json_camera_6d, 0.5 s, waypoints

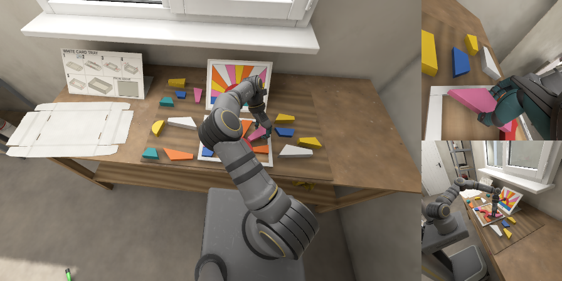R 221 -39 768, 0 51 86, 55 72 -42, 35, tips 12 15 104, 18 64 105, 3 62 105. Base. Camera 692, 0 -51 -86
{"arm": {"position": [0.221, -0.039, 0.768], "rotation": [0.833, -0.474, 0.284, 0.553, 0.717, -0.423], "gripper": 0.035, "thumb": [0.012, 0.015, 0.104], "index": [0.018, 0.064, 0.105], "middle": [0.003, 0.062, 0.105]}, "base": [0.000, 0.000, 0.000]}

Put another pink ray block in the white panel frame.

{"arm": {"position": [0.221, -0.031, 0.778], "rotation": [0.833, -0.475, 0.284, 0.553, 0.717, -0.424], "gripper": 0.021, "thumb": [0.013, 0.026, 0.102], "index": [0.018, 0.056, 0.104], "middle": [0.003, 0.060, 0.104]}, "base": [0.000, 0.000, 0.000]}
